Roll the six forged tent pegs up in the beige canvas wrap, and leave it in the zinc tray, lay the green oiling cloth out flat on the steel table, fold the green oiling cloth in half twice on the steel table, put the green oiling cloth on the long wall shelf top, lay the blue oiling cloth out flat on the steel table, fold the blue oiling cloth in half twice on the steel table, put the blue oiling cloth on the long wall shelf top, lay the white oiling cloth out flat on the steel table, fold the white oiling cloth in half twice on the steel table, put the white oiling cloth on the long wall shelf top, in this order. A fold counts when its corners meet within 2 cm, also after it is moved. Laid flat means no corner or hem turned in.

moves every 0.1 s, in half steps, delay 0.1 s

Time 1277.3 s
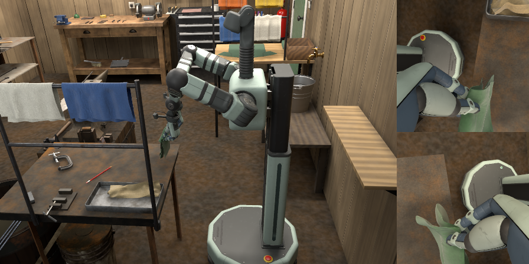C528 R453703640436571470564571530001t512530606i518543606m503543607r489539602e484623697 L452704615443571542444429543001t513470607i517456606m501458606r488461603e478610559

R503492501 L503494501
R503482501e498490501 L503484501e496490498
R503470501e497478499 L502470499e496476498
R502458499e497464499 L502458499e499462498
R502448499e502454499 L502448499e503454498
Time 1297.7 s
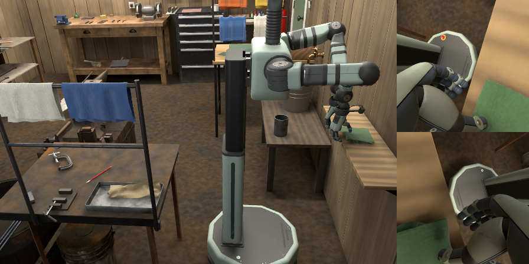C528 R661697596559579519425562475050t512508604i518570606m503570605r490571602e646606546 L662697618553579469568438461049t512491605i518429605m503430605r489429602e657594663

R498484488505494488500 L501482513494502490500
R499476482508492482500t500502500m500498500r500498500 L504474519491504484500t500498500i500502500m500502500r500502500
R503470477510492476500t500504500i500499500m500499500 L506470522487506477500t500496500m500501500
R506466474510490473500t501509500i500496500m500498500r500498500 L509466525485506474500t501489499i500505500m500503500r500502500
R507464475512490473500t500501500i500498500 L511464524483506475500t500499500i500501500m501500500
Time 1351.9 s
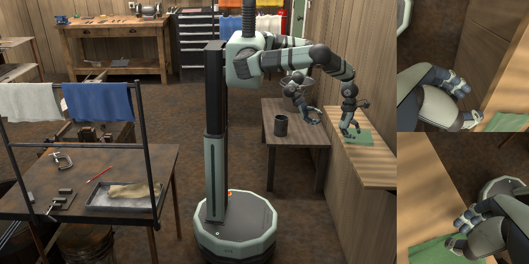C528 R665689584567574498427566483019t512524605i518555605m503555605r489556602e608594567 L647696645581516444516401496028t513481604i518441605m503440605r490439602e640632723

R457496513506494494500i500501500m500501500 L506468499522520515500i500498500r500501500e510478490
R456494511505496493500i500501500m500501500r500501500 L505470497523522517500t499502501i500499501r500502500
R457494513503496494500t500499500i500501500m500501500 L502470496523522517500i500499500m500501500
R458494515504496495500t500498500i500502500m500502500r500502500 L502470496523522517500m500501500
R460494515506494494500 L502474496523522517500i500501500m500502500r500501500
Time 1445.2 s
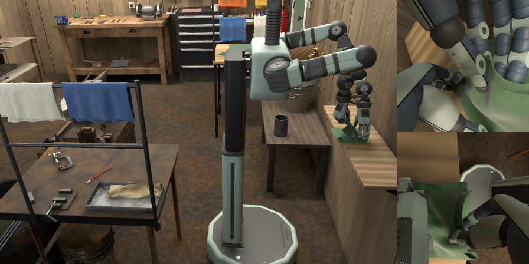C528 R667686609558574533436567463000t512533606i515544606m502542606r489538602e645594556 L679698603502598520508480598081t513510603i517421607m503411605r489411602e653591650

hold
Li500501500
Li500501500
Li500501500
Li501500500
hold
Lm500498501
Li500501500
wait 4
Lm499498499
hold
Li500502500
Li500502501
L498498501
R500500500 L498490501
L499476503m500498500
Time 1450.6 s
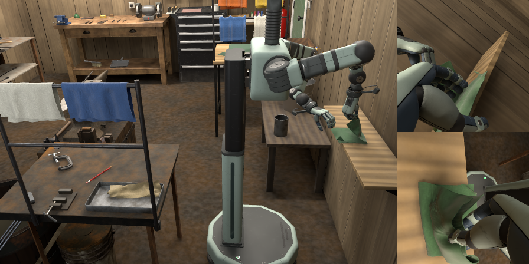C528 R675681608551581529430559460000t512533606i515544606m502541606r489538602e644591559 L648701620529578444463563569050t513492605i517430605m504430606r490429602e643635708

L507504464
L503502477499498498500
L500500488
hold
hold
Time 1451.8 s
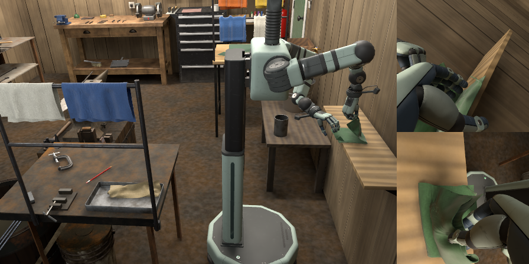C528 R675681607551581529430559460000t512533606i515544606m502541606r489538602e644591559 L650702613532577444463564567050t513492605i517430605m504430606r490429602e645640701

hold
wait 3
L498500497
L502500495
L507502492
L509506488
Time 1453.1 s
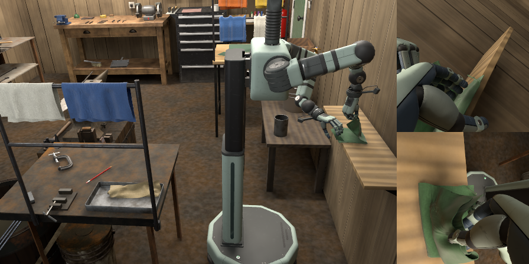C528 R675681607551581529430559460000t512533606i515544606m502541606r489538602e644591559 L653704608531576444463564567050t513492605i517430605m504430606r490429602e647642697

L494504478
L493502476
L493500476
L493502476
L492504477
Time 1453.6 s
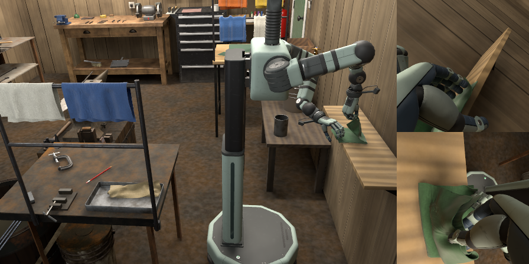C528 R675681607551581529430559460000t512533606i515544606m502541606r489538602e644591559 L653705602531577444463564567050t513492605i517430605m504430606r490429602e647644693

L493506479
L491506480
R497500499 L492504482
L493504488
L495502491
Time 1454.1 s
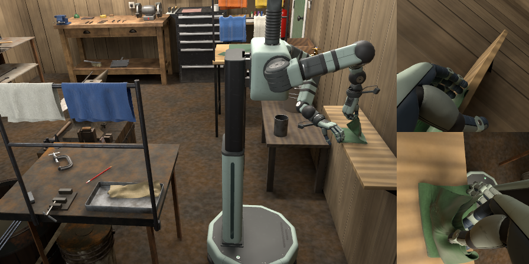C528 R675681607551581529430559460000t512533606i515544606m502541606r489538602e644591559 L651706597531577444463564567050t513492605i517430605m504430606r490429602e647647688

hold
L496500498
hold
hold
hold
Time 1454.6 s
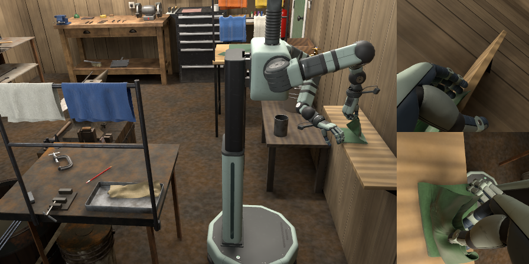C528 R675681607551581529430559460000t512533606i515544606m502541606r489538602e644591559 L650707596531577444463564567050t513492605i517430605m504430606r490429602e647648687

L497496499e497502506
L494490501
L489486501
L486482503
L483486510
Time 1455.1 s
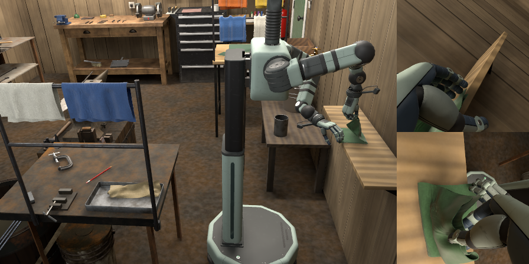C528 R675681607551581529430559460000t512533606i515544606m502541606r489538602e644591559 L649705596531577444463564567050t513492605i517430605m504430606r490429602e647648688

L480492521
L479494532
L480496541
L485498547
L490498547
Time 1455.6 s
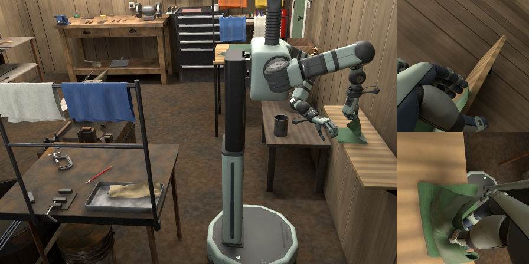C528 R675681607551581529430559460000t512533606i515544606m502541606r489538602e644591559 L644703606531577444463564567050t513492605i517430605m504430606r490429602e644647696

R496500498 L495498544
R495500498 L500500544
R491502500501500497500 L503500542
R488502500502500496500 L503498542
R487504501502500496500 L503498542
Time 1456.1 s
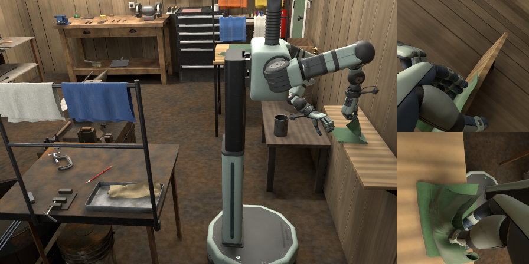C528 R674682608552580530431560460000t512533606i515544606m502541606r489538602e644591559 L645703617532577444463564567050t513492605i517430605m504430606r490429602e643643703

R487506501502500496500 L505500541
R485508502502500496500 L505500541
R482508501502500496500 L505500541
R482510501502500496500 L505500541
R480512502502500496500 L507500540
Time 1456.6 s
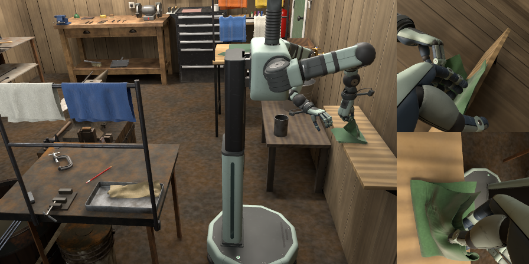C528 R671684608555578532433563461000t512533606i515544606m502542606r489538602e645592557 L647703628532576444463564567050t513492605i517430605m504430606r490429602e640638711

R479514503503500494500 L508500539
R479516503503500494500 L511500540
R479518503502500496500 L511502535
R479516503502500496500 L509502527
R485510502 L506502519
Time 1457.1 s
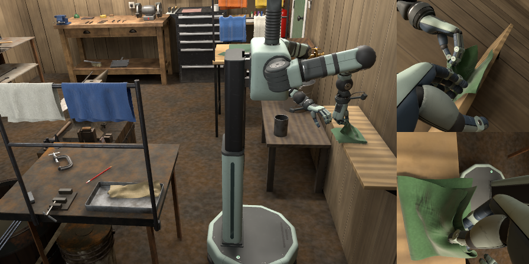C528 R666688610558574533436567463000t512533606i515544606m502542606r489538602e645595556 L650703638532576444463565567050t513492605i517430605m504430606r490429602e637633717

R490506499501500497500 L504500511
R495502498
hold
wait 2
R497500499
R495504498502500499500
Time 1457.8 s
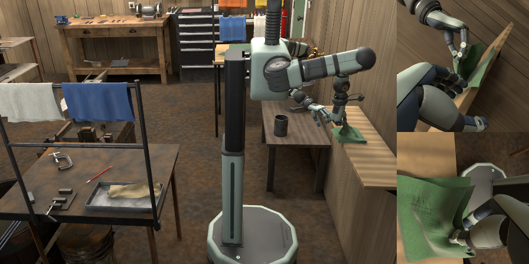C528 R664689610559573534437568463000t512533606i515544606m502542606r489538602e645596557 L651704641532576444463564567050t513492605i517430605m504430606r490429602e636631719

R490506499502500496500
R489508497504500495500
R487512498503500494500
R486514496505500493500
R487516498505500493500
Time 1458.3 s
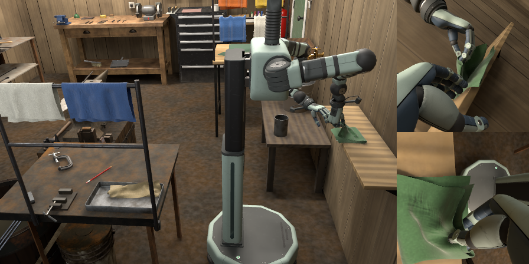C528 R663692610562570536440571465000t512533606i515544606m502542606r489538602e646598556 L651704641532576444463564567050t513492605i517430605m504430606r490429602e636631719

R489516497506500490500
R489516497506500490500
R491512496506500490500
R492508498
R494506497502500496500
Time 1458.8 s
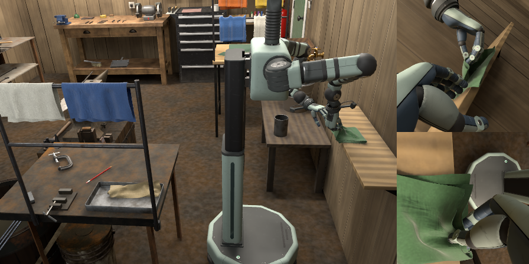C528 R661696610568563539446578468000t512534606i515544606m502542606r489538602e646602554 L651704641532576444463564567050t513492605i517430605m504430606r490429602e636631719

R496502498
hold
hold
hold
R499496498
R501492497
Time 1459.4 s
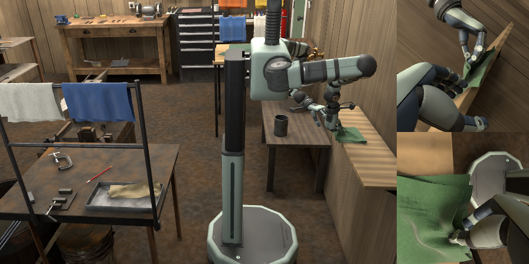C528 R660696610568562539447579469000t512534606i515544606m502542606r489538602e646603554 L651704641532576444463564567050t513492605i517430605m504430606r490429602e636631719

R503486498498500501500
R503482498498500504500
R503482498498500504500
R504482495498500504500
R503486494498500504500
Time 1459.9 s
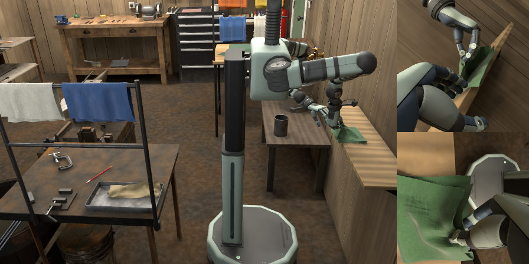C528 R662692610567564538445577468000t512534606i515544606m502542606r489538602e646600554 L651704641532576444463564567050t513492605i517430605m504430606r490429602e636631719

R500492491499500503500
R497498486
R495500480502500499500
R494502481501500497500
R494504485501500497500
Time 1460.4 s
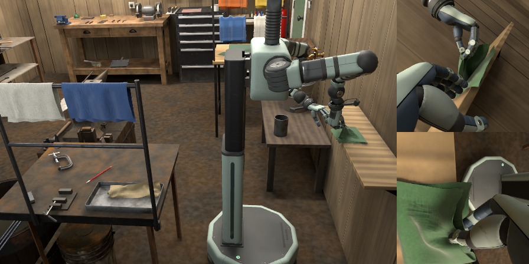C528 R662692606566565538444576467000t512534606i515544606m502542606r489538602e645598550 L651704641532576444463564567050t513492605i517430605m504430606r490429602e636631719

R493508492502500496500
R491512496502500496500
R492514498502500496500
R492516498
R493512499
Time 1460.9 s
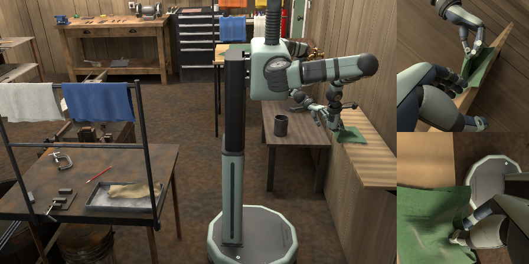C528 R660694605568562539446578469000t512534606i515544606m502542606r489538602e645600549 L651704641532576444463564567050t513492605i517430605m504430606r490429602e636631719

R495506498
R496502498501500497500
hold
R497500499500500500500
hold
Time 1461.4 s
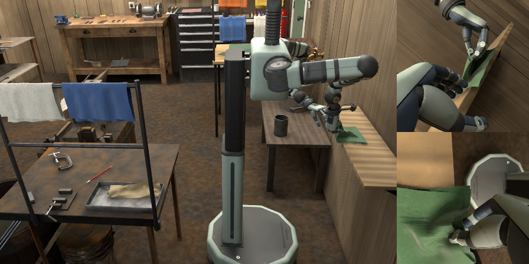C528 R660696605568561539447579469000t512534606i515544606m502542606r489538602e645602549 L651704641532576444463564567050t513492605i517430605m504430606r490429602e636631719

hold
hold
R496502498
R497504499
R497506499
R497506502
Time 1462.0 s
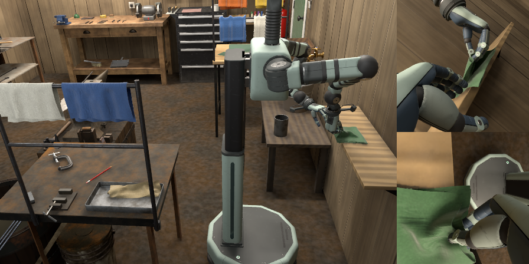C528 R660697606568562539447579469000t512534606i515544606m502542606r489538602e646602550 L651704641532576444463564567050t513492605i517430605m504430606r490429602e636631719

R495508503
R498508504
R498506504
R498504505
R497504506
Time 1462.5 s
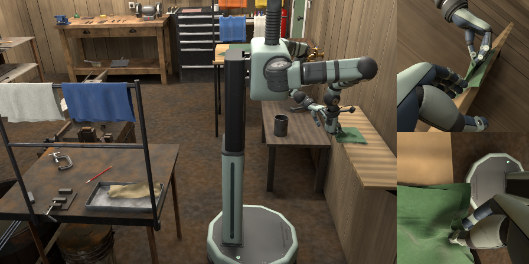C528 R660699607568562539447579469000t512534606i515544606m502542606r489538602e646604552 L651704641532576444463564567050t513492605i517430605m504430606r490429602e636631719

R497502506
R497502506e501508502
R498500505e501508502
hold
hold
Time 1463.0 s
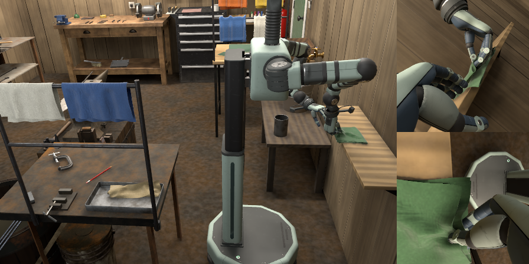C528 R659700609568562539447579469000t512534606i515544606m502542606r489538602e647606553 L651704641532576444463564567050t513492605i517430605m504430606r490429602e636631719

R497500499
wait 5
R499498498t502516493i502490496m502496497r500503501
R500498500t501509497i502494498m501498498
R500496500t500500499i502501500m501504499r500507500
R499496503t499502499i501498499m500501499r500504500
R501496502t499499499i500501499m500504500r500506500
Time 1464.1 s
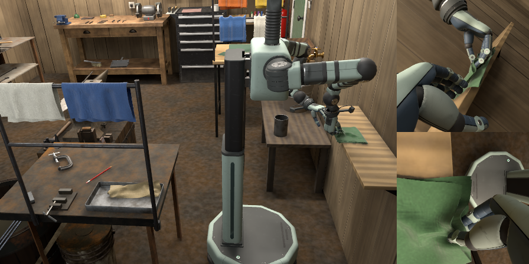C528 R660699609568562539447579469000t513533605i517545606m503543606r489541602e647606553 L651704641532576444463564567050t513492605i517430605m504430606r490429602e636631719

R500496500t500501499i500500499m500502500r500502500
R500496500t500498499i500503499m500505500r500504500
R500496500t500499499i500502499m500501500r500502500
R501494502t500495499i500505499m500503500r500505500
R501494502t500497500i500503500r500503500
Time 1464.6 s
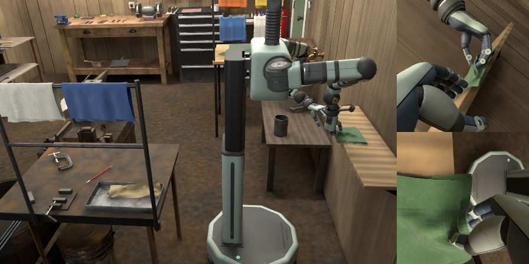C528 R660699610568562539447579469004t512532604i518547605m503548605r489548602e647605554 L651704641532576444463564567050t513492605i517430605m504430606r490429602e636631719

R501494502498500501500t500495501i500505501m500505500r500505500
R501494502i500503501
R500494500t500494501i500505501m500506500r500506500
R500496500501500502500t500498500i500501500m500501500r500501500
R497498502499500503500t500496500i500503500m500503500r500503500
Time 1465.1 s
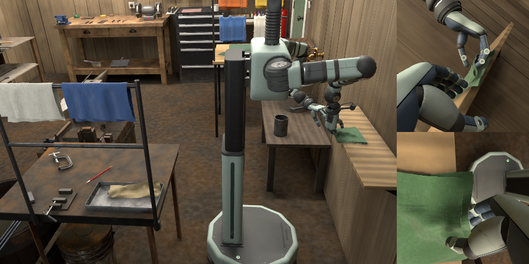C528 R661697611568562539446578468015t512526605i518553605m503554605r489554602e647604555 L651704641532576444463564567050t513492605i517430605m504430606r490429602e636631719

R494498501498500504500t500499500i500501500m501500500r501500500
R489498504t500496500i500504500m500504500r500504500
R484498504499500503500t500499500i500501500m500501500r500501500
R483498503499500503500t500496500i500504500m500504500r500504500
R483498503499500503500t501495500i500505500m500505500r500505500
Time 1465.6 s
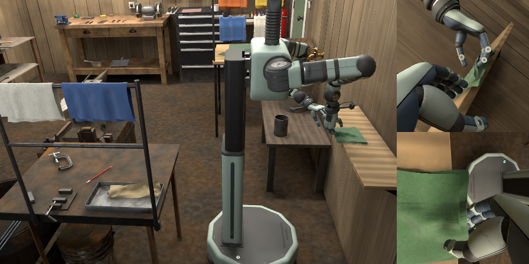C528 R659697612566565538444576467023t512522605i518557605m503557605r489558602e647603557 L651704641532576444463564567050t513492605i517430605m504430606r490429602e636631719

R484500500498500501500i500504500m500504500r500504500
R484502500498500501500
R484502500t500499500
R484502500499500503500
R486502499
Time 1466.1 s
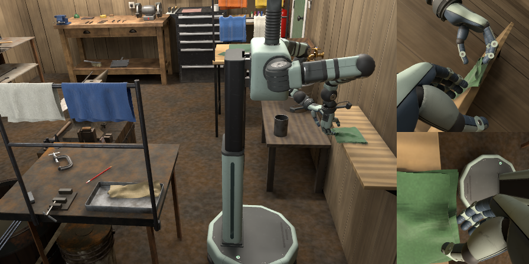C528 R656698612565566537443575466032t513517605i518561605m503561605r489562602e647604558 L651704641532576444463564567050t513492605i517430605m504430606r490429602e636631719

R486500499
R485498497
R483498498
R485498497
R486500496
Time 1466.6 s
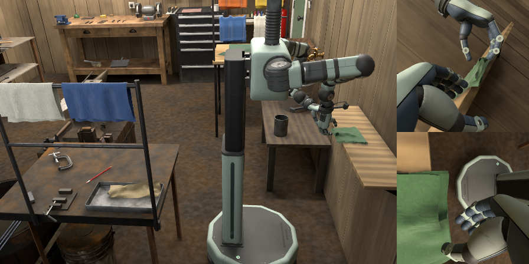C528 R652698612564567537442574466032t513517605i518561605m503561605r489562602e647604559 L651704641532576444463564567050t513492605i517430605m504430606r490429602e636631719

R491500496
hold
R496498498
hold
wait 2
R500500496498500501500i500501500m500501500r500501500
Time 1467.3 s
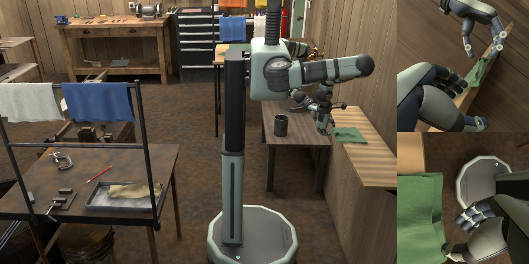C528 R650698612564567537442574466032t513517605i518561605m503561605r489562602e647604559 L651704641532576444463564567050t513492605i517430605m504430606r490429602e636631719

R502500495498500504500t500499500
R507498492495500507500t500498500i500502500m500502500r500502500
R509498488493500513500t500499500i500501500m500501500r500501500
R511498487493500516500t500497500i500503500m500503500r500503500
R513500486491500517500t500499500i500501500m500501500r500501500
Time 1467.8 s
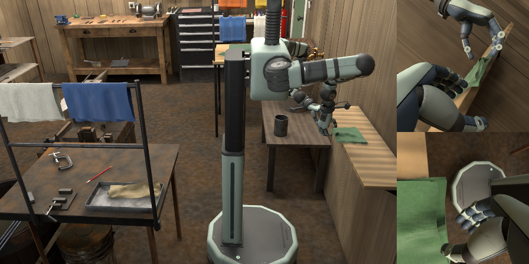C528 R652698610559573534437568463035t513516605i518563605m503563605r489564602e647603559 L651704641532576444463564567050t513492605i517430605m504430606r490429602e636631719

R514500488489500518500t500496500i500504500m500504500r500504500
R510502490489500518500t500499500i500501500m500501500r500501500
R508502493489500518500t500496500i500504500m500504500r500504500
R504504495489500518500t500496500i500504500m500504500r500504500
R503506498490500515500
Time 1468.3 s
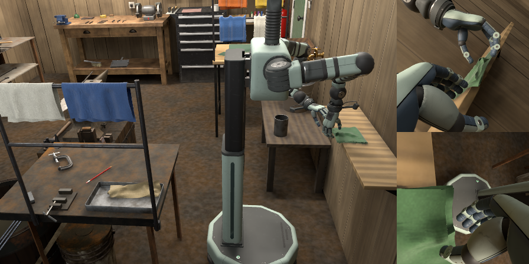C528 R655699607545586526426551457045t513511605i518568606m503568605r489569602e647602562 L651704641532576444463564567050t513492605i517430605m504430606r490429602e636631719

R503508498492500514500
R503508498493500513500
R502508499493500511500
R500508500494500510500
R500506500495500507500i500499500m500499500r500499500
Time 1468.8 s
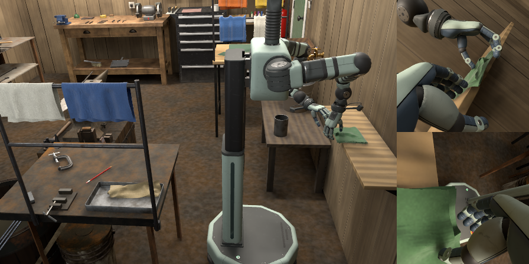C528 R656702607534592520421539454048t512509605i518570605m503570605r489570602e647605568 L651704641532576444463564567050t513492605i517430605m504430606r490429602e636631719

R499506498497500506500
R497504499498500504500
R498504501498500504500
R500504500498500504500
R498502501498500504500
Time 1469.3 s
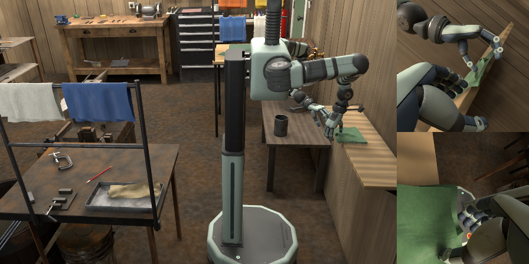C528 R656703608529594517419534453048t512509605i518569605m503569605r489570602e647606571 L651704641532576444463564567050t513492605i517430605m504430606r490429602e636631719

R498502501
R498502501498500501500t500501500
hold
hold
R499500498
R499500498501500502500t499499500i500501500m500501500r500501500
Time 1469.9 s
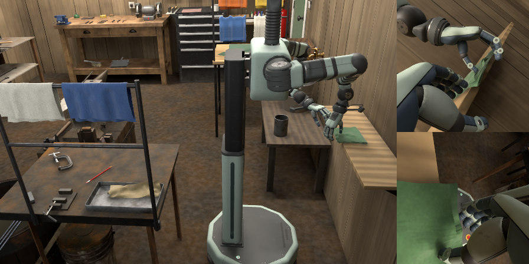C528 R656704608529595516418533452047t513509605i518569605m503569605r489570602e647607572 L651704641532576444463564567050t513492605i517430605m504430606r490429602e636631719

R501500497
R502502496499500503500t499498500i500502500m500502500r500502500
R504502495t500497500i500502500m500502500r500502500
R506502494498500501500
R507502496498500501500t501496500i500502500m500502500r500503500
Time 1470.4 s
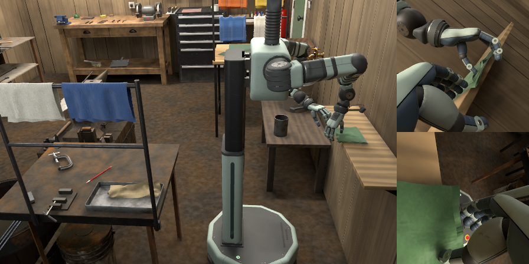C528 R657704608527595516418531452051t512507604i518571606m503571605r489572602e647607573 L651704641532576444463564567050t513492605i517430605m504430606r490429602e636631719

R507502496r500502500
R506502494499500503500t502496500i500503500m500503500r500503500
R506500494m500502500
R506500494499500503500t502496500i500503500m500503500r500503500
R505500497
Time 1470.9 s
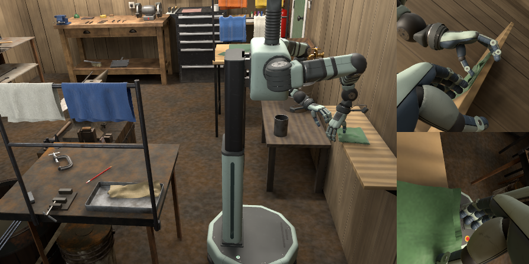C528 R659704607526595515418530452060t512502604i518574606m503574605r489575602e647607574 L651704641532576444463564567050t513492605i517430605m504430606r490429602e636631719

R505502497498500501500t501496500i500503500m500503500r500503500
R506502494498500501500t501497500
R506500494t501496500i499503500m500503500r500503500
R507500496499500503500m500503500
R507500496t501498500i500503500m500503500r500503500
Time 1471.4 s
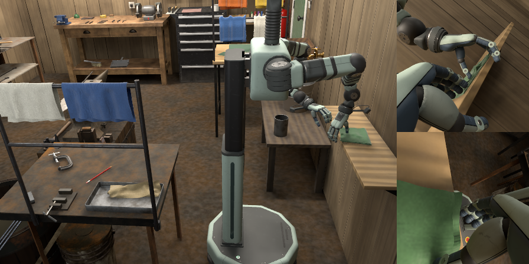C528 R662704606524596514417528452071t513496604i517579606m503579605r489579602e646607575 L651704641532576444463564567050t513492605i517430605m504430606r490429602e636631719

R506500494t501498500i500503500m500503500
R506500494498500501500i500503500m500503500r500503500
R504500495t501499500i500502500
R502500496
R501498497
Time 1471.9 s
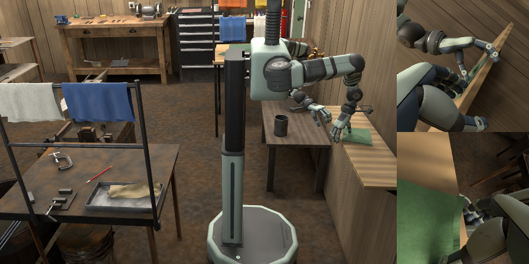C528 R663704605523596513417527451077t513493604i518583606m503582605r489583602e646608577 L651704641532576444463564567050t513492605i517430605m504430606r490429602e636631719

R498492497t500501501
R496486498t500503501i500499500m500499500r500499500
R496482498502500496500t500506501r500496500
R496480498504500491500t500511501i500496501m500498500r500495500
R493478495508500486500t499501500i500498500m500498500r500499500
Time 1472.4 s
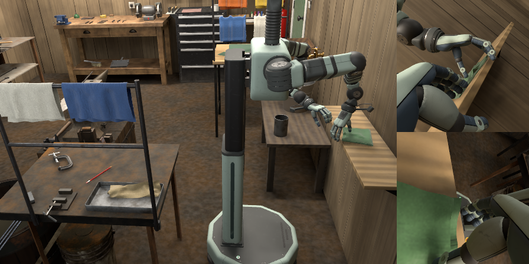C528 R664701605526595514418530452069t513500605i518581606m503581605r489580602e646605574 L651704641532576444463564567050t513492605i517430605m504430606r490429602e636631719

R490476494512500481500t499501499i500497500m500496500r500498500
R488472491515500478500t500500499i500498499m500496500r500498500
R485470490514500476500i500498500m500495500r500496500
R483466491512500477500t500504500i500497500m500495500r500496500
R482462492513500479500t500505500i500496500m500495500r500495500
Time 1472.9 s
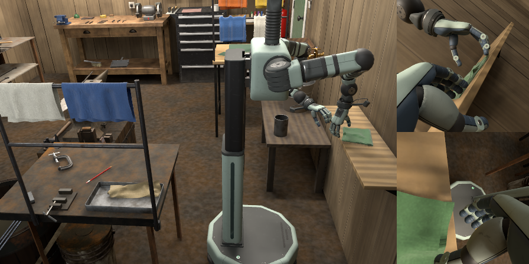C528 R662694604542587524425549456063t513501605i517577606m503576605r489576602e646599561 L651704641532576444463564567050t513492605i517430605m504430606r490429602e636631719

R479458491513500479500t500505500m500496500r500496500
R477458488513500479500t500504500i500496500m500496500r500495500e489482451
R480462489512500481500t500504500i500496500m500497500e488482459
R484466488510500485500t500504500i500496500m500497500r500497500e488482467
R486474492507500489500t500501500i500501500m500499500
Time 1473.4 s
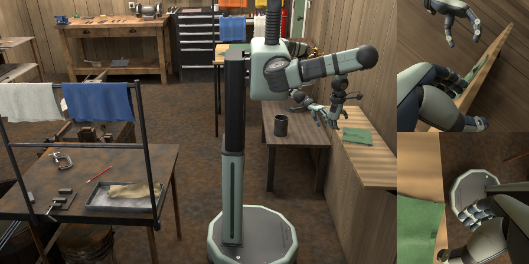C528 R657682602559573534437568463049t513509605i517571606m503569605r489569602e643591547 L651704641532577444463564567050t513492605i517430605m504430606r490429602e636631719

R490484494505500493500t500505500i500498500m500497500
Rt500501500i500499500m500499500
Rt500503500m500499500
Rt500499500i500498500m500501500
hold
Ri500499500r500501500
